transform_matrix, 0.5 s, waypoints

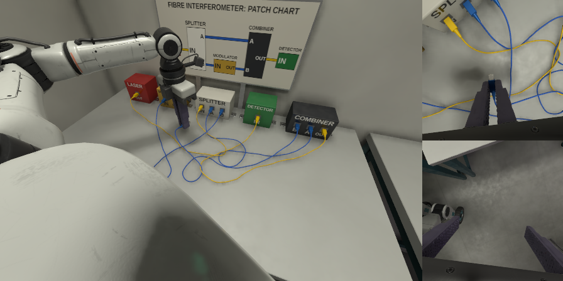R 283 -543 233, 0 0 -100, 0 -100 0, 128. L 393 460 66, 5 -1 -100, -4 -100 1, 11. Base. Head 45 45. Camera 127 58 453, 50 50 -71, 71 -71 0
right matrix: 1.000 0.000 0.000 0.283 0.000 -1.000 0.001 -0.543 0.000 -0.001 -1.000 0.233; gripper: 0.128
left matrix: 0.998 -0.042 0.052 0.393 -0.042 -0.999 -0.011 0.460 0.053 0.008 -0.999 0.066; gripper: 0.011
base: 0.000 0.000 0.000
head: 0.787 0.787

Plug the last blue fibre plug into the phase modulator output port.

right matrix: 1.000 0.000 0.000 0.283 0.000 -1.000 0.000 -0.543 0.000 0.000 -1.000 0.233
left matrix: 0.912 0.408 0.045 0.425 0.407 -0.913 0.022 0.595 0.051 -0.002 -0.999 0.059; gripper: 0.000
